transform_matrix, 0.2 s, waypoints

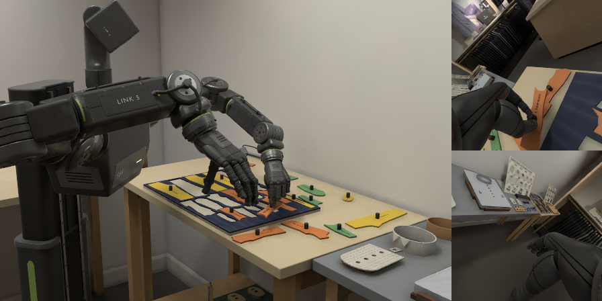R 457 -321 1121, 0 1 -100, 96 -29 0, 81, tips 13 -10 103, 18 89 104, 3 90 105, -11 90 102, -24 88 86. L 459 211 921, 1 0 -100, -40 92 -1, 3, tips 13 -28 104, 13 -49 106, 5 -37 61, -8 -34 54, -17 -33 49. Base. Camera 667 -1226 1432, -23 94 -24, 97 23 0
right matrix: 0.294 0.956 -0.003 0.457 0.956 -0.294 0.006 -0.321 0.005 -0.005 -1.000 1.121; gripper: 0.081; thumb: 0.013 -0.010 0.103; index: 0.018 0.089 0.104; middle: 0.003 0.090 0.105; ring: -0.011 0.090 0.102; little: -0.024 0.088 0.086
left matrix: -0.916 -0.402 0.014 0.459 -0.402 0.916 -0.004 0.211 -0.011 -0.009 -1.000 0.921; gripper: 0.003; thumb: 0.013 -0.028 0.104; index: 0.013 -0.049 0.106; middle: 0.005 -0.037 0.061; ring: -0.008 -0.034 0.054; little: -0.017 -0.033 0.049
base: 0.000 0.000 0.000

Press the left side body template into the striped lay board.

right matrix: 0.294 0.956 -0.003 0.457 0.956 -0.294 0.004 -0.321 0.003 -0.004 -1.000 1.122
left matrix: -0.832 -0.554 0.005 0.422 -0.554 0.832 0.001 0.276 -0.004 -0.002 -1.000 0.920; gripper: 0.000; thumb: 0.013 -0.030 0.104; index: 0.014 -0.046 0.106; middle: 0.005 -0.036 0.061; ring: -0.008 -0.034 0.055
base: 0.000 0.000 -0.001
